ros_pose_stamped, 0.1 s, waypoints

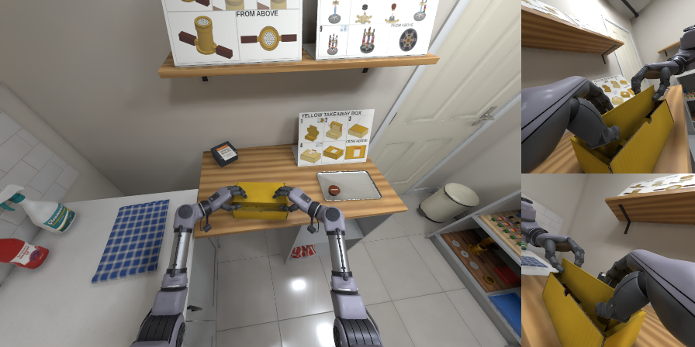R 625 -78 117, 28 67 -69, 61 43 67, 36, tips 16 22 124, 23 73 126, 5 73 126, -13 71 122, -32 67 110. L 625 84 118, 26 -68 -68, -60 44 -67, 31, tips 16 -27 123, 23 -72 124, 5 -73 125, -13 -72 122, -33 -71 109. Base. Head 0 50. Camera 237 0 766, 64 0 -77, 0 -100 0
right_pose: {position: {x: 0.6245, y: -0.0781, z: 0.1169}, orientation: {x: -0.359, y: -0.845, z: -0.396, w: 0.001}}
right_gripper: {position: 0.0363}
right_thumb: {thumb_x: 0.0162, thumb_y: 0.0218, thumb_z: 0.1244}
right_index: {index_x: 0.0228, index_y: 0.0730, index_z: 0.1260}
right_middle: {middle_x: 0.0050, middle_y: 0.0732, middle_z: 0.1262}
right_ring: {ring_x: -0.0129, ring_y: 0.0709, ring_z: 0.1217}
right_little: {little_x: -0.0322, little_y: 0.0666, little_z: 0.1097}
left_pose: {position: {x: 0.6248, y: 0.0841, z: 0.1177}, orientation: {x: 0.347, y: -0.849, z: 0.398, w: 0.011}}
left_gripper: {position: 0.0314}
left_thumb: {thumb_x: 0.0163, thumb_y: -0.0265, thumb_z: 0.1232}
left_index: {index_x: 0.0228, index_y: -0.0724, index_z: 0.1244}
left_middle: {middle_x: 0.0050, middle_y: -0.0734, middle_z: 0.1252}
left_ring: {ring_x: -0.0130, ring_y: -0.0716, ring_z: 0.1218}
left_little: {little_x: -0.0330, little_y: -0.0707, little_z: 0.1093}
base: {forward: 0.0000, left: 0.0000, turn_left: 0.000}
head: {pan: 0.002, tilt: 0.873}

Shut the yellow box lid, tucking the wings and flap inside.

right_pose: {position: {x: 0.6167, y: -0.0803, z: 0.1160}, orientation: {x: -0.354, y: -0.874, z: -0.334, w: 0.015}}
right_gripper: {position: 0.0340}
right_thumb: {thumb_x: 0.0157, thumb_y: 0.0221, thumb_z: 0.1242}
right_index: {index_x: 0.0227, index_y: 0.0717, index_z: 0.1260}
right_middle: {middle_x: 0.0050, middle_y: 0.0729, middle_z: 0.1259}
right_ring: {ring_x: -0.0131, ring_y: 0.0713, ring_z: 0.1217}
right_little: {little_x: -0.0321, little_y: 0.0677, little_z: 0.1097}
left_pose: {position: {x: 0.6172, y: 0.0865, z: 0.1172}, orientation: {x: 0.344, y: -0.878, z: 0.333, w: 0.019}}
left_gripper: {position: 0.0338}
left_thumb: {thumb_x: 0.0158, thumb_y: -0.0244, thumb_z: 0.1226}
left_index: {index_x: 0.0228, index_y: -0.0751, index_z: 0.1244}
left_middle: {middle_x: 0.0050, middle_y: -0.0761, middle_z: 0.1241}
left_ring: {ring_x: -0.0130, ring_y: -0.0753, ring_z: 0.1217}
left_little: {little_x: -0.0336, little_y: -0.0740, little_z: 0.1093}
base: {forward: 0.0000, left: 0.0001, turn_left: 0.000}
head: {pan: 0.000, tilt: 0.879}
